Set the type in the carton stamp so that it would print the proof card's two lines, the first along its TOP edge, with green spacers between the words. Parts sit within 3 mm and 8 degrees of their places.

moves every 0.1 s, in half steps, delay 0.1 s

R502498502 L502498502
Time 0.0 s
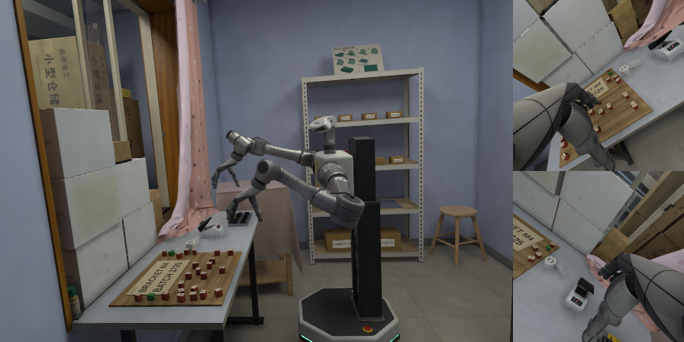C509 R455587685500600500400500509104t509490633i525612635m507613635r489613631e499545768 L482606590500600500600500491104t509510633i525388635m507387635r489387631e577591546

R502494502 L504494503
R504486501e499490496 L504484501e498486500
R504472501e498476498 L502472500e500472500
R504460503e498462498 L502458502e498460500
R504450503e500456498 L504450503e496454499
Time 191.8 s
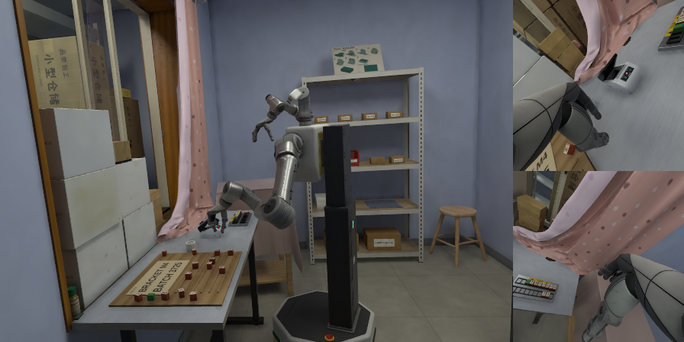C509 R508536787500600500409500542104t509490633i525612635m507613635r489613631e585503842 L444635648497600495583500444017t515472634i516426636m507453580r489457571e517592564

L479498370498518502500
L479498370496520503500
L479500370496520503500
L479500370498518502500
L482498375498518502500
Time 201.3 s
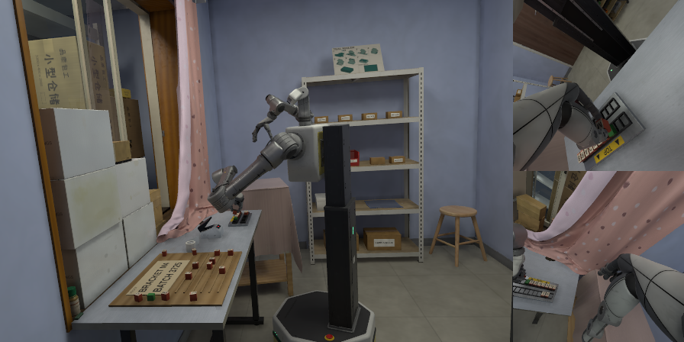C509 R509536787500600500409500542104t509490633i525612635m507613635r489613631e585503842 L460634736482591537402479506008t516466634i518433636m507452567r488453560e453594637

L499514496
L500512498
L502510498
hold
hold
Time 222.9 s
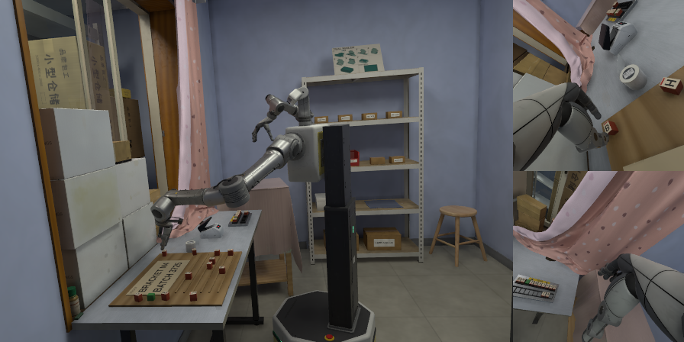C509 R508536787500600500409500542104t509490633i525612635m507613635r489613631e585503842 L383641627474597499503500400017t515472634i516426635m507453580r489456571e474573575

hold
hold
hold
L500506502
L498516502500498500500
L498524502
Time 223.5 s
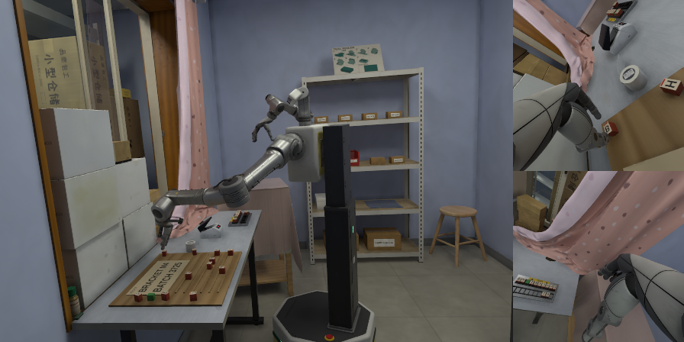C509 R508536787500600500409500542104t509490633i525612635m507613635r489613631e585503842 L383642627474597499503500400017t515472634i516426635m507453580r489456571e474573575

L500524502
L502518500500500500500
L502510500
hold
hold
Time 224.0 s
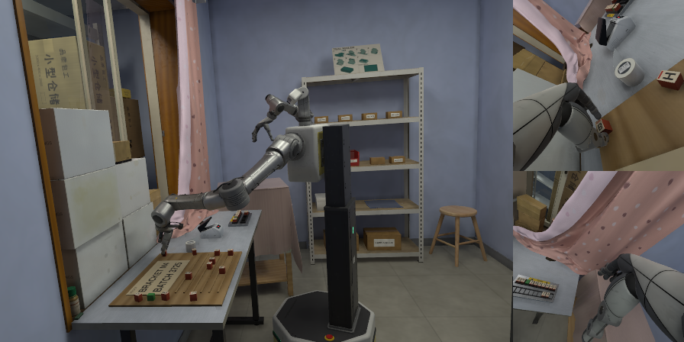C509 R508536787500600500409500542104t509490633i525612635m507613635r489613631e585503842 L382648627474597499504500400017t515472634i516426635m507453580r489456571e474577577

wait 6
Lt500498500i500503500
Lt501496500i500504500
Li500504500
Lt501496500i500505500
Li500505500
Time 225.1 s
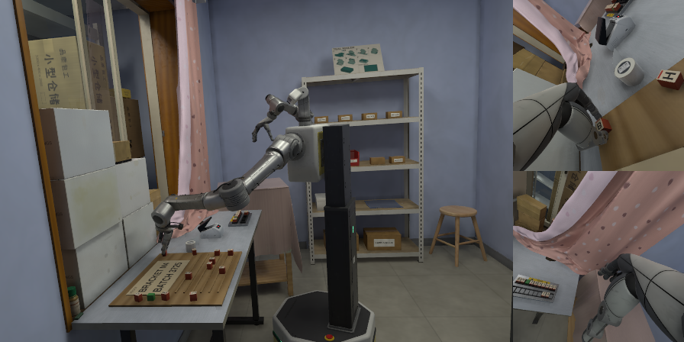C509 R508536787500600500409500542104t509490633i525612635m507613635r489613631e585503842 L382648627474597499504500400011t515469634i517430635m507453580r489456571e474577577

Lt500499500i500502500
Lt500494498i501506498m500500499
Lt501487496i502513495m500500497r500500497
Lt502481494i503519493m500500496
Lt502481494r500500497
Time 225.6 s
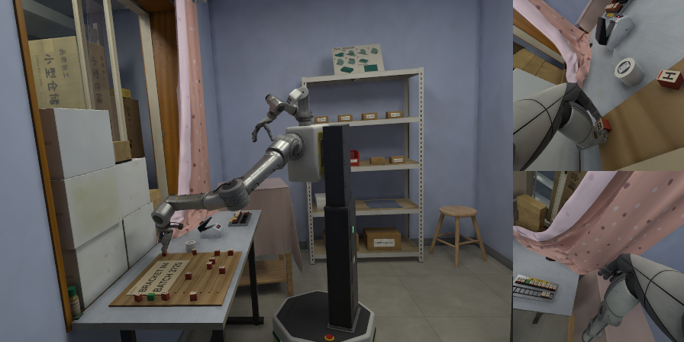C509 R508536787500600500409500542104t509490633i525612635m507613635r489613631e585503842 L382648627474597499504500400008t516467634i517433635m507453577r489456569e474577577

L502494500t502481494i503517494m500500497r500500497
L502488500t502481494m500500497r500500497
L505476503t502482494m500500497r500500497
L507460507500502500500t501482494m500500497r500499497
L515446520502508500500t501482494m500500497r500499497
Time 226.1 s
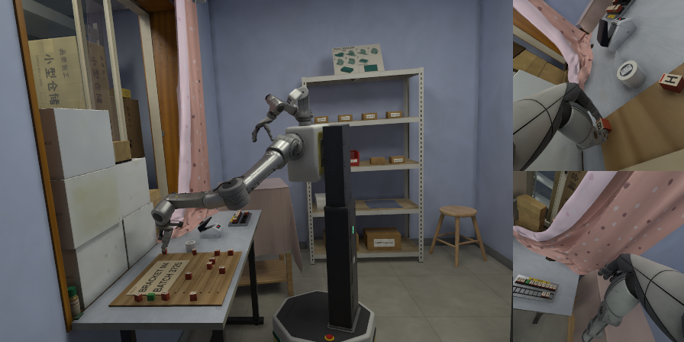C509 R508536787500600500409500542104t509490633i525612635m507613635r489613631e585503842 L383643628474597499504500400008t516467633i517433635m507453573r489456564e474574576

L528438540504514497500t501482494m500500497r500499497
L542432563503520495500t501482494m500500497r500499498
L556428589503528495500t501482494m500499497
L564432604503534495500t501482494r500498499e475480512
L571440611503538493500t501482494
